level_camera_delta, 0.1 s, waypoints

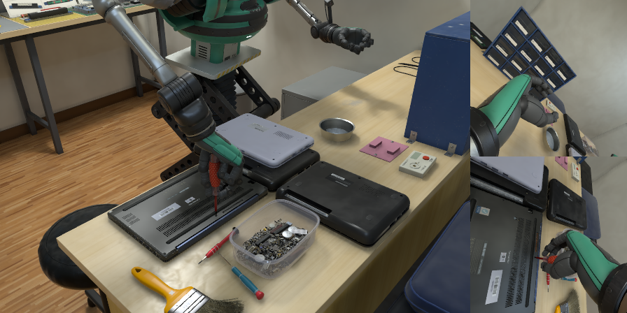R -50 499 703, -20 96 -20, 93 25 28, 10, tips 15 32 124, 24 58 125, 6 57 124, -10 44 56, -22 42 50. L 365 377 1314, -19 2 -98, -98 3 20, 42, tips 15 -18 124, 23 -75 126, 6 -75 125, -10 -40 66, -21 -39 60. Base. Camera 584, -1 51 86, 100 2 0

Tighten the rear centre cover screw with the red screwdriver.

R499491500501487500491t502517495i498490496m500495498r500500500l500500500 L500500499500500500501t500500500i500500500m500500500r500500499l500500500 B500501500
